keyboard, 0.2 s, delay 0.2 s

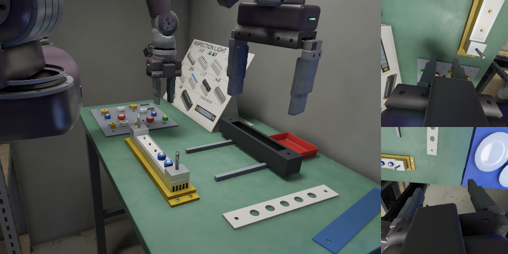R 113 117 407, 0 100 1, 69 1 -72, 94. L -69 275 861, 0 100 -1, -88 0 -47, 34. Base. Camera 405, 2 39 92, 100 -5 0

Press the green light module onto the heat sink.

L> a2 f10 w44
